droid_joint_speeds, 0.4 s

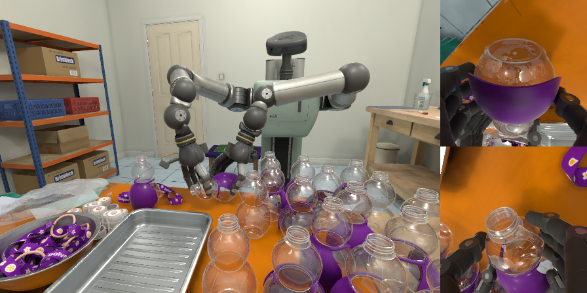R joints 115 39 -126 79 -63 36 -90, 616 -270 765, -1 29 -96, -74 -64 -18, 57, tips 0 -38 144, 23 22 147, 0 36 146, -23 37 147. L joints 104 -4 -104 80 -52 4 45, 557 -214 763, 23 -41 -88, 71 69 -14, 89, tips 0 53 144, 23 -51 147, 0 -53 147, -23 -43 146. Torso joints 496. Camera 1229 -75 1061, -95 -21 -25, -21 98 -2

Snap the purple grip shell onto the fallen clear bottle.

[0.01, 0.00, 0.00, 0.01, 0.00, 0.00, 0.00, 0.66, 0.000, 0.000, 0.000, 0.000, 0.000, 0.000, 0.000, 0.000, 0.000, 0.000, 0.000, 0.000, 0.04, 0.03, 0.04, 0.05, -0.04, 0.01, 0.02, 0.42, 0.000, 0.000, 0.000, 0.000, -0.004, -0.001, 0.000, -0.002, 0.000, 0.000, 0.000, 0.000, -0.001]
